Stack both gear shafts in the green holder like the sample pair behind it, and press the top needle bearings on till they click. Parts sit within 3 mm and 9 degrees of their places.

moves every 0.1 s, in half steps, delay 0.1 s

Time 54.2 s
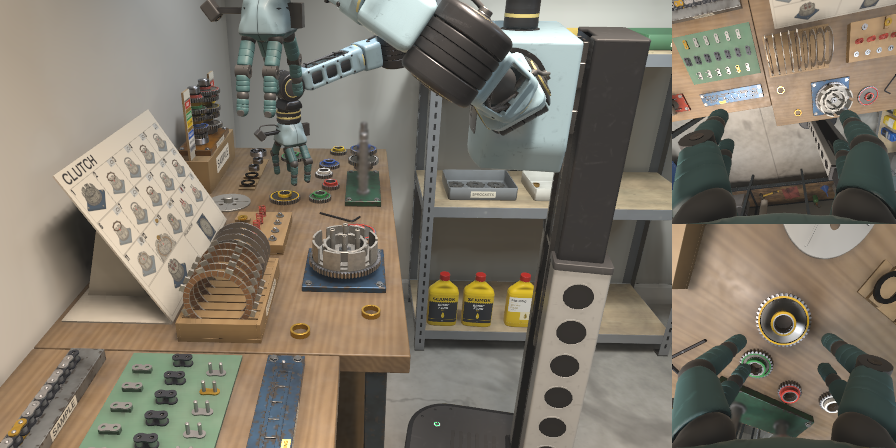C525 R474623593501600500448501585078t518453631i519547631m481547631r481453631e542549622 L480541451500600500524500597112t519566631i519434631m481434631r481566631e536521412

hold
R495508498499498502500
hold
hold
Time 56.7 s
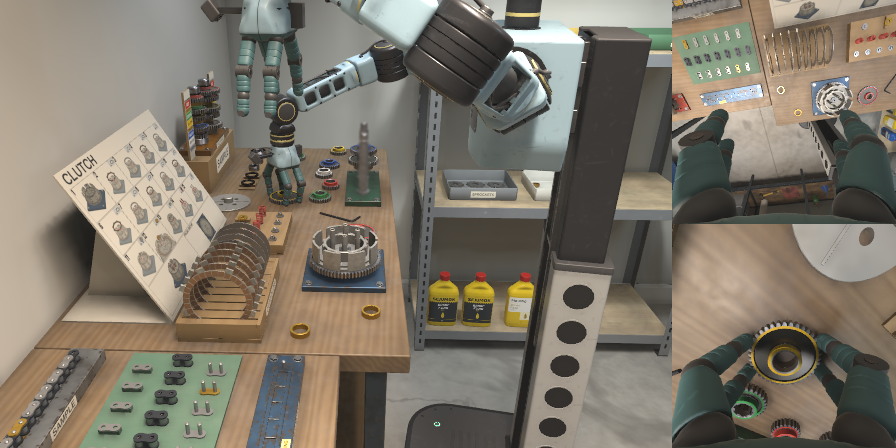C525 R472633591500600500444500583063t519462630i519541631m481541631r481460631e540554619 L480541451500600500524500597112t519566631i519434631m481434631r481566631e536520412

R566408534500488500500
R587392544500484500500
R599388552500482500500e583440588 Le497500503
R603388554498482499500
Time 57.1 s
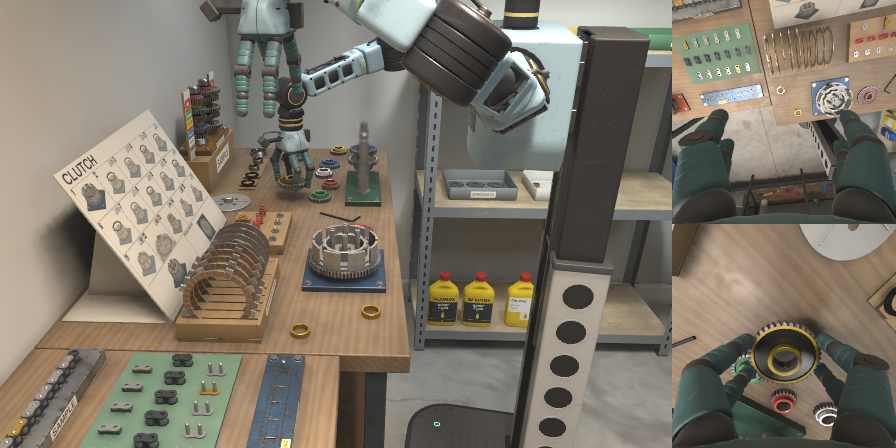C525 R481621596499600500439499579063t519462630i519541631m481541631r481460631e550546631 L480541451500600500524500597112t519566631i519434631m481434631r481566631e536521412

R603390554498482499500
R603390554499482497500
R604390552501482498500
R603392554501482498500
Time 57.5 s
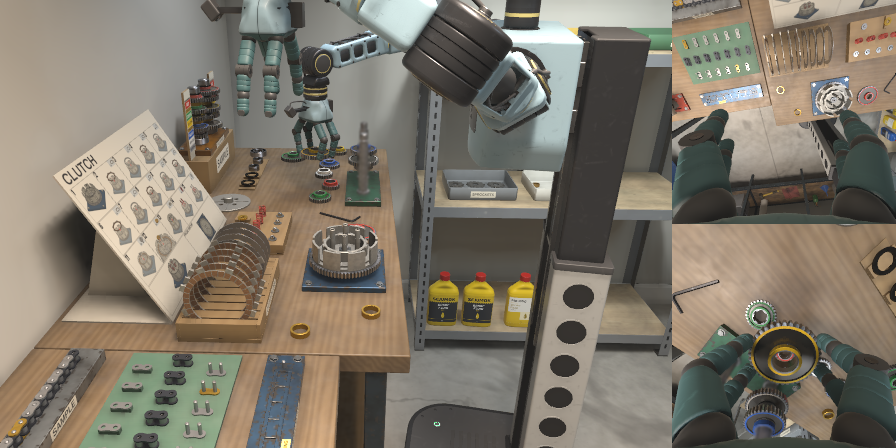C525 R496604604499600500432500573063t519462630i519541631m481541631r481460631e565539642 L480541452500600500524500597112t519566631i519434631m481434631r481566631e536521412

R602398551501482498500
R597420549499482497500
R591444546499484497500
R589470545501484498500
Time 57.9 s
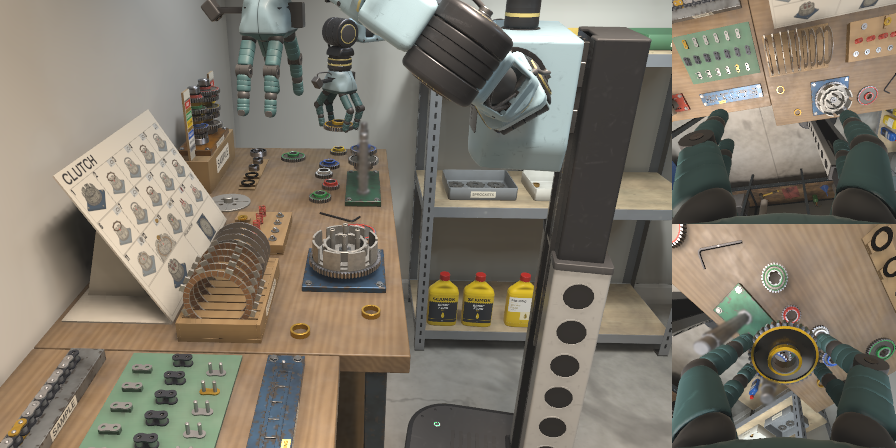C525 R510590612499600500425499567063t519462630i519541631m481541631r481460631e581538648 L480541452500600500524500597112t519566631i519434631m481434631r481566631e536521412

R587490546501484498500i501446478m501446478r501553478
R567510535
R543524522
R522530510i501446478m501446478r501553478
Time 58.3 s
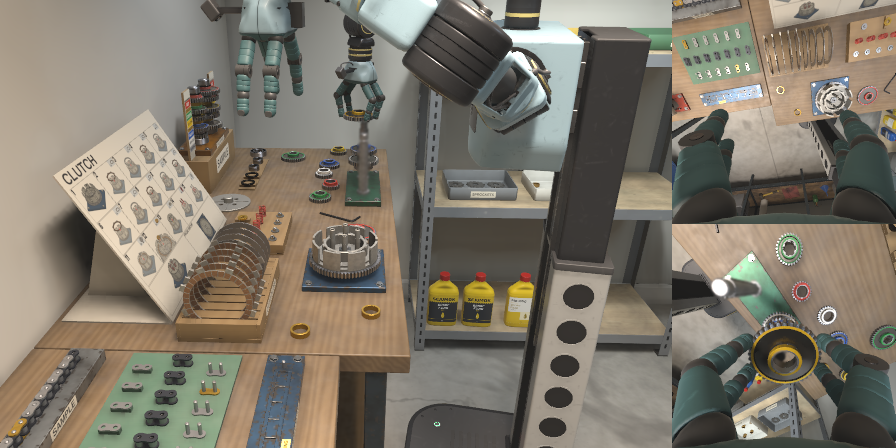C525 R522589618499600500421499561063t519462630i519541631m481541631r481460631e593540650 L480541452500600500524500597112t519566631i519434631m481434631r481566631e536521412

R508530502i501446478m501446478r501553478
R504520500i501446478m501446478r501553478
Ri501446478m501446478r501553478
Ri501446478m501446478r501553478
